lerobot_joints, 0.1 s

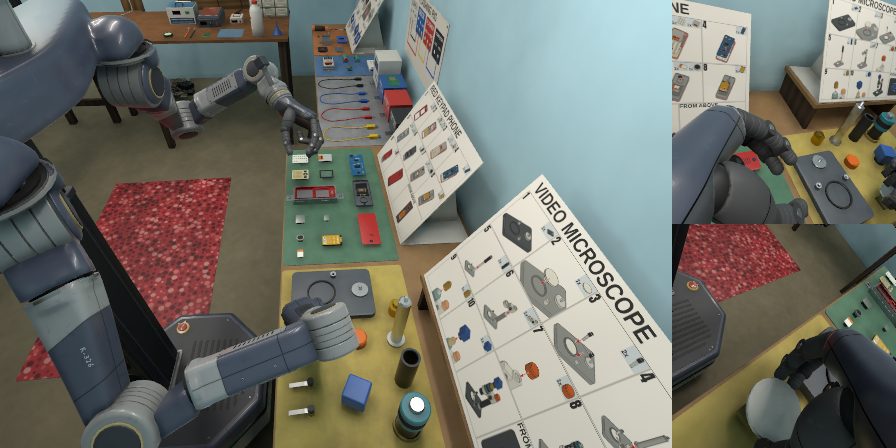R joints 53 45 -68 82 79 -102 -91, 415 -203 44, 0 0 -100, -40 92 0, 53, tips 15 11 124, 24 79 125, 6 79 125, -10 41 61, -21 40 55. L joints -95 -46 110 113 93 -71 26, 424 172 248, -10 -81 -57, -99 12 0, 30, tips 15 -24 124, 24 -69 126, 6 -69 125, -10 -40 66, -22 -39 60. Torso joints 588. Base. Camera 461 -567 739, 5 70 -71, 100 -6 1
{"right_j1.pos": 53.4, "right_j2.pos": 45.0, "right_j3.pos": -67.9, "right_j4.pos": 82.4, "right_j5.pos": 79.0, "right_j6.pos": -102.4, "right_j7.pos": -90.7, "right_grip.pos": 55, "right_thumb_x.pos": 15.3, "right_thumb_y.pos": 11.0, "right_thumb_z.pos": 124.3, "right_index_x.pos": 23.5, "right_index_y.pos": 79.2, "right_index_z.pos": 125.3, "right_middle_x.pos": 6.3, "right_middle_y.pos": 78.7, "right_middle_z.pos": 125.2, "right_ring_x.pos": -9.6, "right_ring_y.pos": 40.7, "right_ring_z.pos": 61.1, "right_little_x.pos": -21.2, "right_little_y.pos": 40.2, "right_little_z.pos": 54.9, "left_j1.pos": -94.6, "left_j2.pos": -46.3, "left_j3.pos": 109.9, "left_j4.pos": 113.4, "left_j5.pos": 93.5, "left_j6.pos": -71.2, "left_j7.pos": 26.4, "left_grip.pos": 31, "left_thumb_x.pos": 15.1, "left_thumb_y.pos": -24.4, "left_thumb_z.pos": 124.5, "left_index_x.pos": 23.6, "left_index_y.pos": -69.5, "left_index_z.pos": 125.6, "left_middle_x.pos": 6.0, "left_middle_y.pos": -68.7, "left_middle_z.pos": 125.3, "left_ring_x.pos": -9.6, "left_ring_y.pos": -40.4, "left_ring_z.pos": 66.3, "left_little_x.pos": -21.5, "left_little_y.pos": -39.0, "left_little_z.pos": 60.1, "t1.pos": 587.8, "forward.pos": 0.0, "left.pos": 0.0, "turn_left.pos": 0.0}

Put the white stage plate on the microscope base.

{"right_j1.pos": 55.2, "right_j2.pos": 42.2, "right_j3.pos": -67.1, "right_j4.pos": 87.5, "right_j5.pos": 76.5, "right_j6.pos": -97.4, "right_j7.pos": -78.3, "right_grip.pos": 40, "right_thumb_x.pos": 15.3, "right_thumb_y.pos": 16.0, "right_thumb_z.pos": 123.7, "right_index_x.pos": 24.0, "right_index_y.pos": 77.3, "right_index_z.pos": 124.7, "right_middle_x.pos": 6.2, "right_middle_y.pos": 76.4, "right_middle_z.pos": 124.7, "right_ring_x.pos": -9.7, "right_ring_y.pos": 40.5, "right_ring_z.pos": 61.3, "right_little_x.pos": -20.7, "right_little_y.pos": 39.7, "right_little_z.pos": 55.0, "left_j1.pos": -94.6, "left_j2.pos": -46.2, "left_j3.pos": 109.9, "left_j4.pos": 113.4, "left_j5.pos": 93.4, "left_j6.pos": -71.2, "left_j7.pos": 26.4, "left_grip.pos": 31, "left_thumb_x.pos": 15.2, "left_thumb_y.pos": -24.3, "left_thumb_z.pos": 124.5, "left_index_x.pos": 23.6, "left_index_y.pos": -69.6, "left_index_z.pos": 125.6, "left_middle_x.pos": 5.9, "left_middle_y.pos": -68.9, "left_middle_z.pos": 125.4, "left_ring_x.pos": -9.6, "left_ring_y.pos": -40.7, "left_ring_z.pos": 66.4, "left_little_x.pos": -21.4, "left_little_y.pos": -39.0, "left_little_z.pos": 60.1, "t1.pos": 588.1, "forward.pos": 0.0, "left.pos": 0.0, "turn_left.pos": 0.0}
